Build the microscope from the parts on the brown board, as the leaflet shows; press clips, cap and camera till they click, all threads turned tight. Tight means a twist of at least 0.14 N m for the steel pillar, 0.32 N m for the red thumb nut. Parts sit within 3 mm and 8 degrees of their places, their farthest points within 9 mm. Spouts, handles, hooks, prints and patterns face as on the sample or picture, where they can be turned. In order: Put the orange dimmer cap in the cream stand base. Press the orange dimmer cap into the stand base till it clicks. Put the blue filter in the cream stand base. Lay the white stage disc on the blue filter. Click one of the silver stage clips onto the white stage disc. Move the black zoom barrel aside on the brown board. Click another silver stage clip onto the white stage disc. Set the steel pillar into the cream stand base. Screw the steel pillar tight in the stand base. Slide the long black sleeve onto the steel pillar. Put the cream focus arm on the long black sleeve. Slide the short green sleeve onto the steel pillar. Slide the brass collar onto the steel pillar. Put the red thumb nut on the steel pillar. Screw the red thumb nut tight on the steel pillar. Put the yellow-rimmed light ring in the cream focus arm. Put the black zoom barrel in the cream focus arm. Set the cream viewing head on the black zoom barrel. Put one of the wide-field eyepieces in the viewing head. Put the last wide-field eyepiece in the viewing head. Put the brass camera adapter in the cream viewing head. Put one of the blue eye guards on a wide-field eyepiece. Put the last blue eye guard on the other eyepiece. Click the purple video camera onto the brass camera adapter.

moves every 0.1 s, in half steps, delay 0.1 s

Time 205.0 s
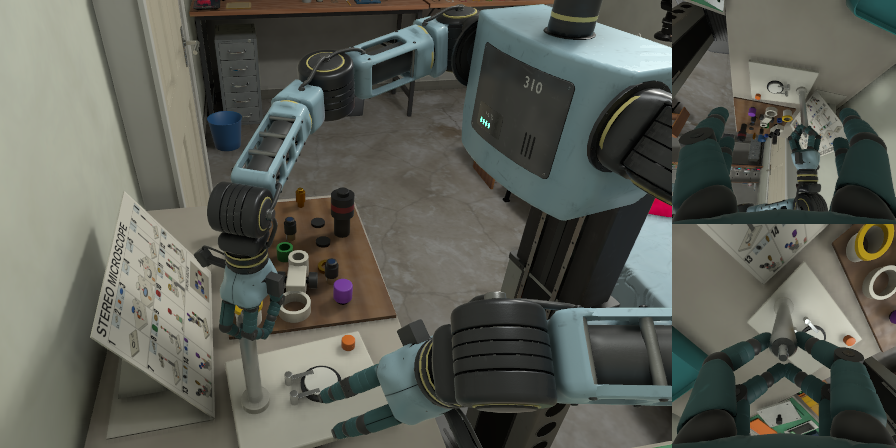C536 R470649384500600500552500585019t518482630i519517631m481505626r481495626e498578453 L516618335475584549411500454112t519566631i519434631m481434631r481566631e606563309

R494498493498570499500
R493498495499570502500
R491498497499570502500
R491498497499572502500
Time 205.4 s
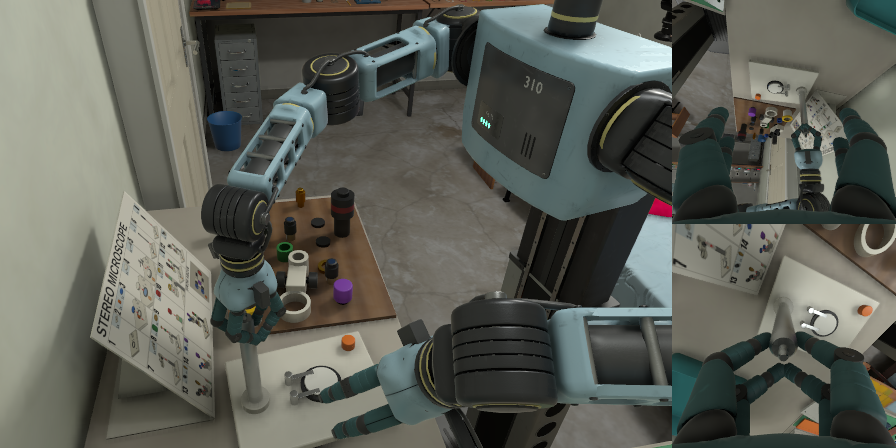C536 R469649382500600500582500557019t518482630i519517631m481505626r481495626e500579451 L516618335475584548411500454112t519566631i519434631m481434631r481566631e606563309

R490498498499572502500
R490498498499572502500
R489498500500570500500
R489498502500570500500
